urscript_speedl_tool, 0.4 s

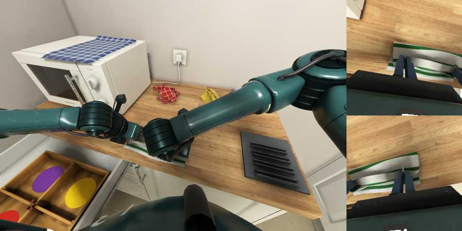R 9 380 257, 16 86 48, 95 0 -32, 7. L -142 379 314, 15 86 49, 95 1 -32, 6. Base. Head 8 42. Camera 586, 0 67 74, 100 0 0

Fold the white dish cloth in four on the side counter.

speedl(in_tool([-0.058, 0.000, 0.036, 0.00, 0.08, 0.00]), a=5) # right
rq_move(243) # right
speedl(in_tool([-0.058, 0.002, 0.032, -0.01, 0.08, 0.00]), a=5) # left
rq_move(243) # left
set_base([0.000, 0.000, 0.000])
set_head([0.00, 0.00])
